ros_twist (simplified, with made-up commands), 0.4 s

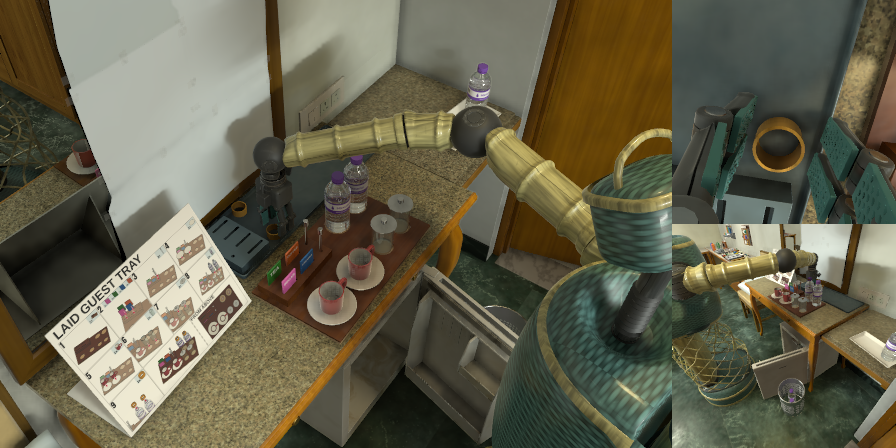R 930 17 805, -1 0 -100, -99 -11 1, 52. Base. Camera -105 762 2178, 50 -46 -74, -68 -74 0

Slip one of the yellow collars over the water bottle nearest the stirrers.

twist: {linear: {x: 0.001, y: -0.001, z: -0.025}, angular: {x: 0.00, y: 0.00, z: 0.00}}
gripper: {position: 0.052}
cmd_vel: {linear: {x: 0.000, y: 0.000}, angular: {z: 0.000}}
